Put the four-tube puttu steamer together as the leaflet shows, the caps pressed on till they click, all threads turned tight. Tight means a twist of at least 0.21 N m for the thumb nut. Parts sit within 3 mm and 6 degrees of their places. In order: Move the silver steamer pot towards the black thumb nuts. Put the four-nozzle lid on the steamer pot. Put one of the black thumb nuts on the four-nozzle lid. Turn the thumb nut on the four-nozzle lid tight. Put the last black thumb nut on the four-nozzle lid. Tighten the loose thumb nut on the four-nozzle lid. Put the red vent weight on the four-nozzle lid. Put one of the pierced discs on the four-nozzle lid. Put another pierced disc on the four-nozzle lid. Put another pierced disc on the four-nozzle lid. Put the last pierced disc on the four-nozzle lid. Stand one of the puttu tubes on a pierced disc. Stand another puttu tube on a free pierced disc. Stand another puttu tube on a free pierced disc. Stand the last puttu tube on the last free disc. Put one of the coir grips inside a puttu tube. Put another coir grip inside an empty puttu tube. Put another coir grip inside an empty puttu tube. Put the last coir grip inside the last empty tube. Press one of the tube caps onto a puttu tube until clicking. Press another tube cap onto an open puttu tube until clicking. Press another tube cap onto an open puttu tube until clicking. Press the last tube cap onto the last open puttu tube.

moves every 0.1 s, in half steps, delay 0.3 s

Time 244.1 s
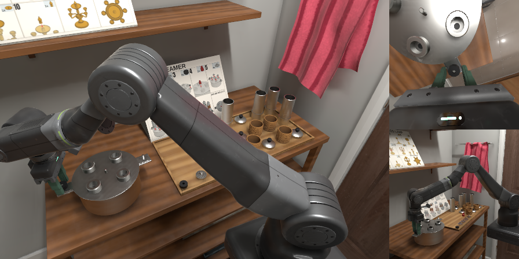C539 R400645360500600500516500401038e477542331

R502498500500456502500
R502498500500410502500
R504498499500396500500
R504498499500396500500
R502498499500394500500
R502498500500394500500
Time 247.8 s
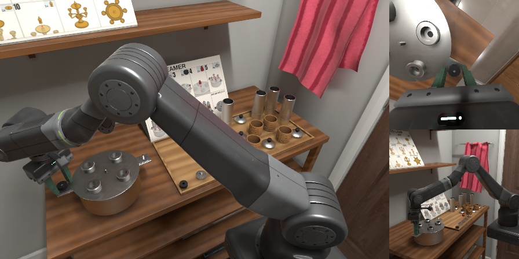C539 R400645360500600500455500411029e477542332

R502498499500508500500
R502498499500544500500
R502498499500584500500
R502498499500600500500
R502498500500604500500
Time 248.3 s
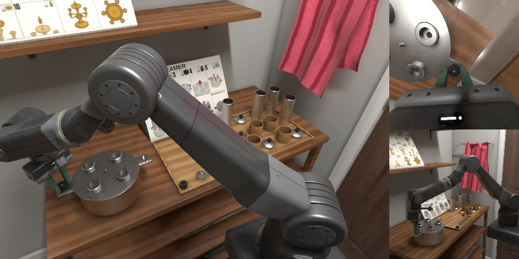C539 R400645360500600500442500418028e477542332

R502498500500604500500
R502498500500604500500
R502498500500604500500
R504498499500604500500
R504498499500604500500
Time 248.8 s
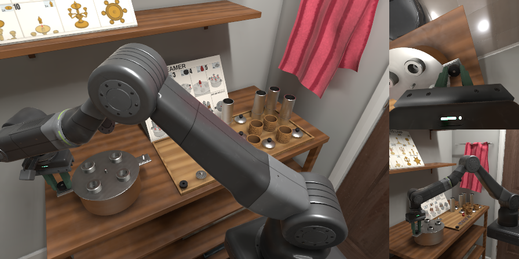C539 R400645360500600500400500503028e477542332

R504498499500604500500
R504498499500604500500
R504498499500604500500
R504498499500604500500
R504498499500604500500
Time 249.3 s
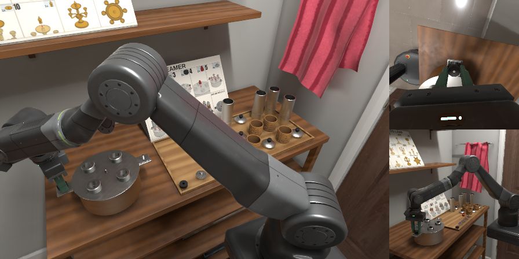C539 R400645360500600500457500590028e477542331

R504498499500604500500
R504498499500604500500
R504498499500604500500
R504498499500604500500
R504498499500604500500
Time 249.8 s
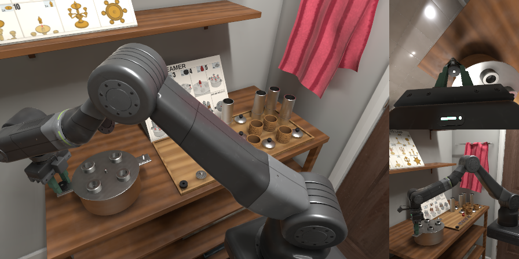C539 R400645361500600500543500590028e477542332

R504498499500604500500
R504498499500604500500
R504498499500596500500
R502498499500560500500
hold
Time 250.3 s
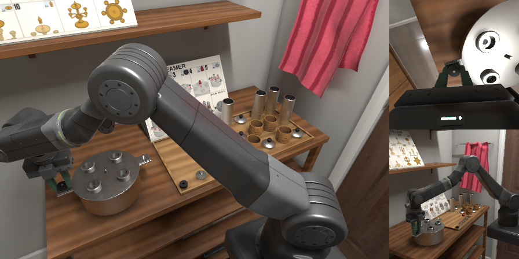C539 R400645361500600500600500504028e477542332

hold
hold
R502498499500524500500
R502498499500550500500
R502498499500558500500
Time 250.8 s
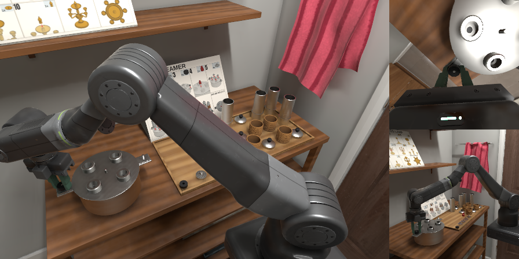C539 R400645361500600500599500486028e477542332

R502498499500556500500
R502498499500556500500
R502498499500556500500
R502498499500542502500
R504498499500528500500
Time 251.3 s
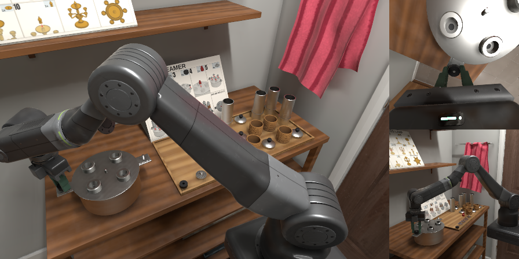C539 R400645361500600500577500436028e477542331

R502498499500500500500
hold
hold
hold
hold
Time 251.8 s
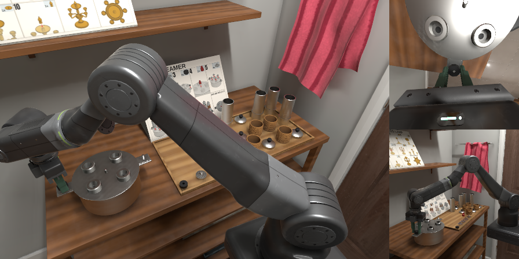C539 R400645360500600500568500427028e477542331

R502498500500502500500
R502498500500522500500
R502498500500546500500
R502498500500556500500
R502498499500554500500
R502498499500536500500
hold
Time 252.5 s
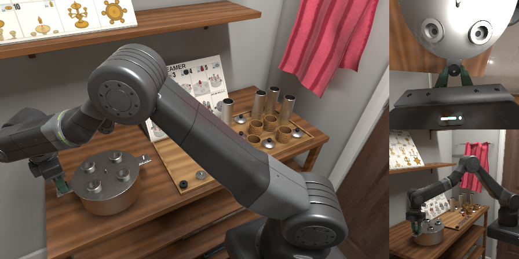C539 R400645360500600500552500414028e477542332

R502498499500506502500
hold
R502498500500504500500
hold
hold
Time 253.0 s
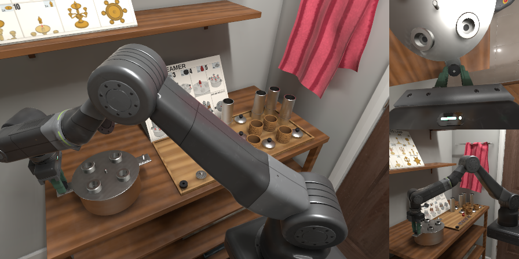C539 R400645360500600500534500406028e477542332

R502498499500504500511
hold
hold
hold
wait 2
R502484500
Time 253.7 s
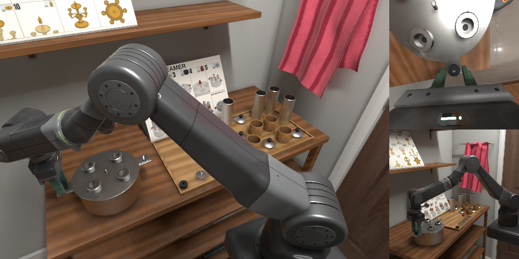C539 R400645360500600500533500405039e477542332

R506470501
R520456503
R535452506500496500504
R561458512500488500500
R579472515500480500500
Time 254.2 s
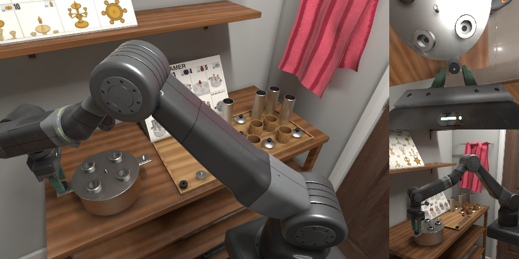C539 R402640361500600500532500405039e479539331

R579484515500472500500
R570492515500466500500
R563498513500464500500
R561500512500464498500
R559500512500466498500
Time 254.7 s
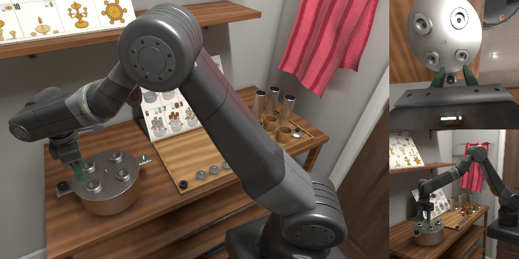C539 R420633365499600500552500415043e493526333

R557502512500466500500
R559504512500464500500
R559504512500464500500
R557504512502464500500
R557504510502464500500
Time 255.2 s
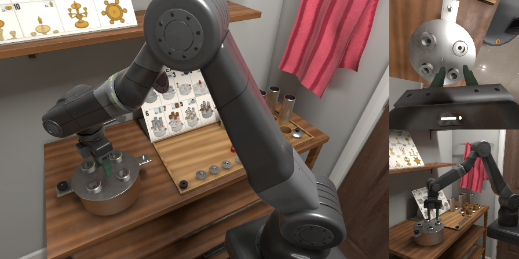C539 R436634368500600500578500437043e502520334

R557504512500466500500
R559504512500466498500
R559504512500464498500
R557506512500464500500
R557508512500466500500
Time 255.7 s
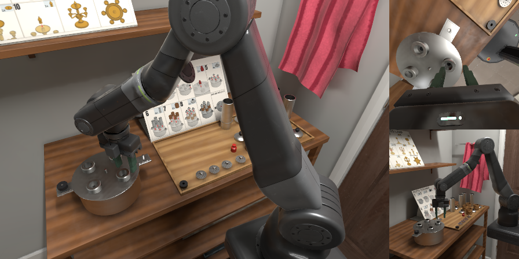C539 R451636372500600500594500467043e510515335

R557508512500466500500
R557508512500464500500
R557512512500464500500
R557514512500464498500
R557516512500464498500
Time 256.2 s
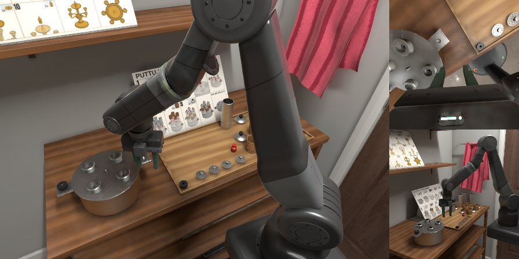C539 R467638375499600500600501501043e517512336

R557524512500466500500
R559532512500466500500
R557544512500470500500
R553556513500478500500
R537564509502488500500
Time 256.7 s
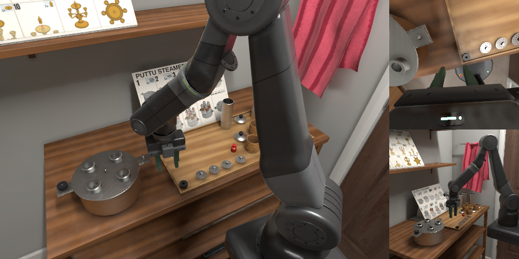C539 R484646379500600500593500537043e520511339

R522564503
R510548500
R504532501500500500500
hold
R500502498
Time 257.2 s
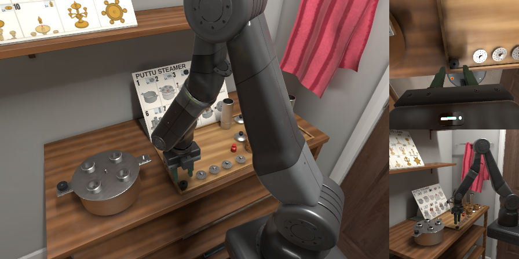C539 R490661380499600500590500544043e512517348

hold
R502500499
hold
hold
hold
hold
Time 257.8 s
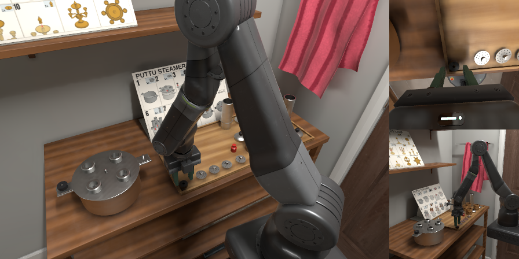C539 R490663380499600500590500545043e510519349

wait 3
R500512500
R500524502
R500526502
R502522500
R502512499
hold
R502500499500500500472
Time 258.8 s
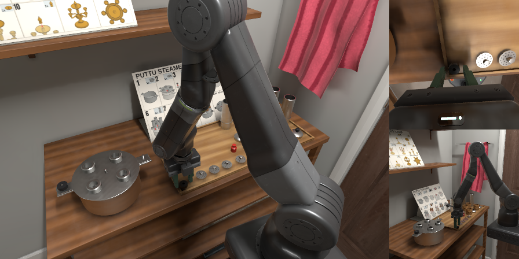C539 R490667380500600500590500545043e505523352

hold
hold
hold
hold
hold
hold
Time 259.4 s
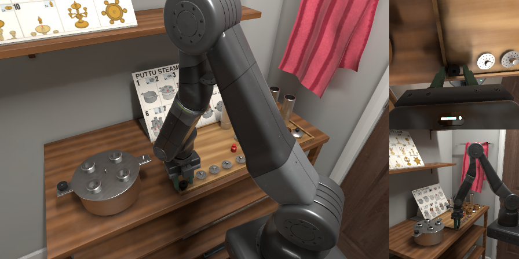C539 R490669380500600500590500545028e505523352

hold
R502484500
R500466500
R489442504500496500500
R478424507500488500500
R469426509500478500500
